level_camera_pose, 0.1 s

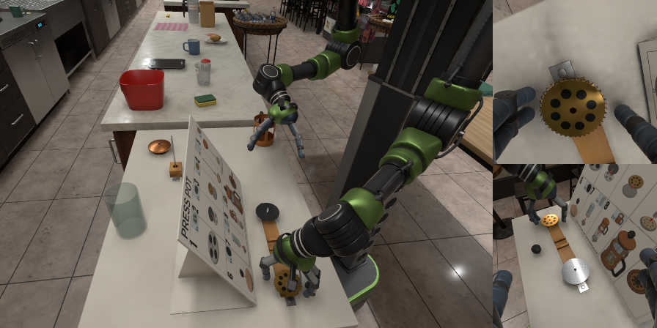R 109 453 651, -18 57 -80, -98 0 22, 126, tips 0 -75 146, 12 74 147, -12 74 147. L 130 619 342, 1 100 -1, -95 1 30, 81, tips 0 50 146, 12 -48 147, -12 -49 147. Base. Camera 642, 3 62 79, 100 -5 0
R527613413482557420402500522126t500500500i500500500m500500500 L532655335501600499405501530081t500500500i500500500m500500500 B500500500

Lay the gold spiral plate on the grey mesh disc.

L533655335501600499405501530075t500496500i500504500m500503500
